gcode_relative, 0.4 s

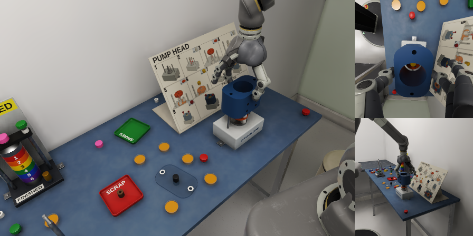R 544 -85 206, 1 0 -100, 96 29 1, 78, tips 0 -54 176, 30 95 176, 0 47 178, -30 95 176. Base. Camera -13 329 703, 70 -23 -68, -37 -92 -7

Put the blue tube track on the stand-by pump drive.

G91 G1 X0.9 Y-0.4 Z-52.9 A0.0 B0.0 C0.0 S63.8
